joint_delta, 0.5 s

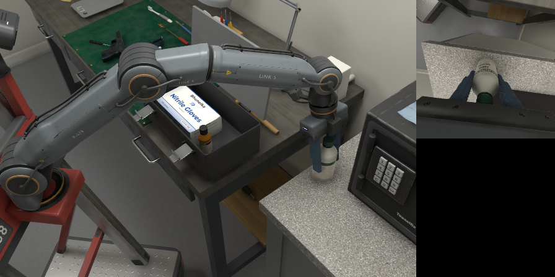R joints -18 51 57 -11 68 66, 827 191 52, 14 -15 -98, 71 71 -1, 56. Torso joints 578. Camera 708 -586 948, -18 67 -72, 98 17 -9

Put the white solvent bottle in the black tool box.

R500484476503540492496
